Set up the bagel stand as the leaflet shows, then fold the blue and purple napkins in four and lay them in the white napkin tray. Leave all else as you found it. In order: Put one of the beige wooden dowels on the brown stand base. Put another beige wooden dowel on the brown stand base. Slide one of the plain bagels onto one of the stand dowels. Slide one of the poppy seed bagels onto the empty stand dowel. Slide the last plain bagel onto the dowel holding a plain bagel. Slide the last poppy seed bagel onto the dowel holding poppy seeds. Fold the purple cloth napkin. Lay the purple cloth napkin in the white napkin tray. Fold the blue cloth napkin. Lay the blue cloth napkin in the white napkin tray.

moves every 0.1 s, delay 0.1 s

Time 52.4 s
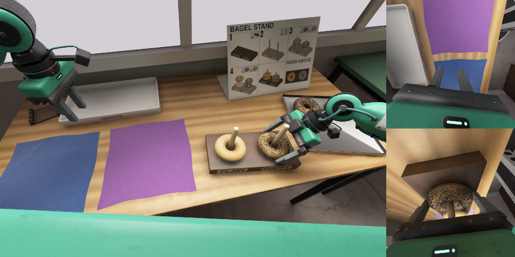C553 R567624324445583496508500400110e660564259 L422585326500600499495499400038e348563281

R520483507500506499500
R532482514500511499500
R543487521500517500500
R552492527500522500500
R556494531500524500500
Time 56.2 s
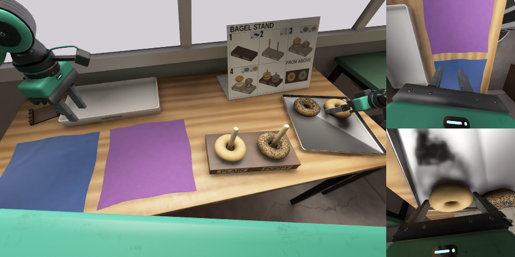C553 R655632378482584551406500467110e660565258 L422585326500600499495499400038e348563281

R499498499500500500496
hold
R500499499500500500496
hold
R499499499500500500496
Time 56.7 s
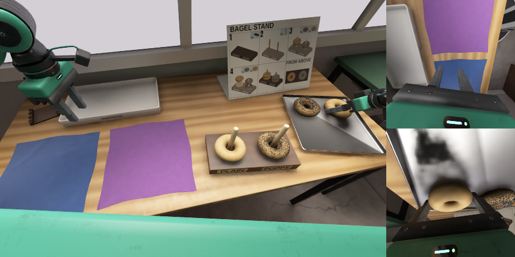C553 R655632378482584551406500467102e660564258 L422585326500600499495499400038e348563281

hold
hold
R500499500500500500496
hold
hold
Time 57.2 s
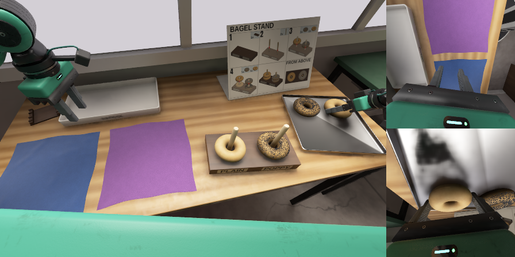C553 R655632378482584551406500467100e660565258 L422585326500600499495499400038e348563281

R499499499500500500506
R499495499
R498489499500499500500
R491480496501496500500
R480472491501492500500
R468469486500487500500
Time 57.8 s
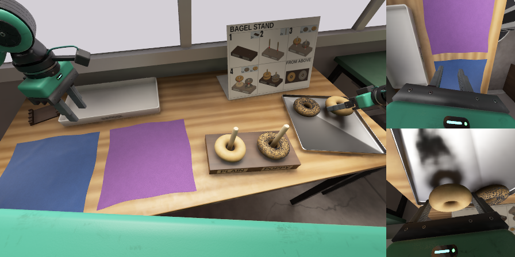C553 R651624376478584551408500461099e660563255 L422585326500600499495499400038e348563280

R456469482500482500500
R448470479500479500500
R446471478500478500500
R445471477500478501500
R446471477499478501500e500494503
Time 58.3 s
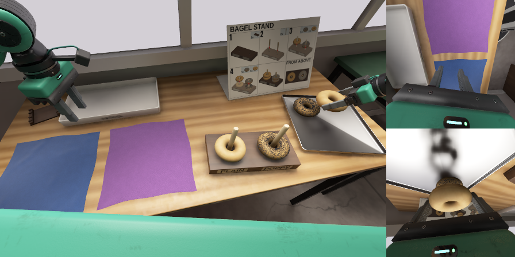C553 R624608365462584539429501429099e662560251 L422585326500600499495499400038e348563281

R446471477499478500500e500493507
R445471476500477500500
R446471476500477501500
R447470477500478501500
R446470476500478501500
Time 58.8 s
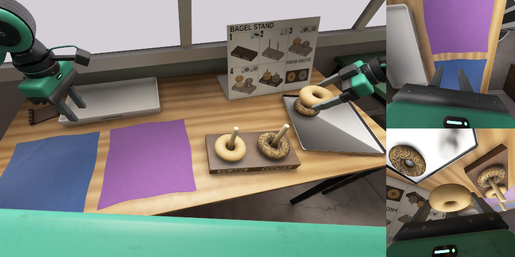C553 R598594353450584522461501408099e661558254 L422585326500600499495499400038e348563281

R446471476499477501500
R447471476499477500500e490493531
R447471476500478500500e489490532
R448477476500478501500
R448486475500477501500
